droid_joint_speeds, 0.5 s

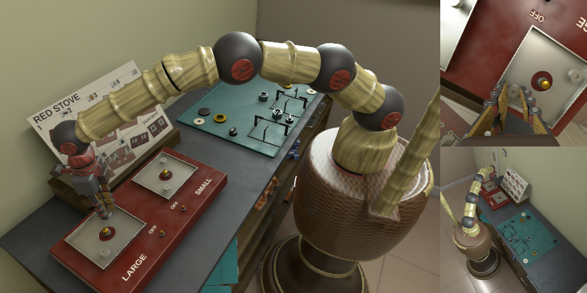R joints -29 52 15 50 0 63 -171, 724 384 103, 0 0 -100, -33 94 0, 22. Torso joints 257. Base. Camera 235 768 816, 24 -70 -67, -95 -31 -2

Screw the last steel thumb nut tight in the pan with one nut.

[0.00, -0.01, 0.01, 0.01, 0.00, -0.01, 0.81, 0.92, 0.000, 0.000, 0.000, 0.000]
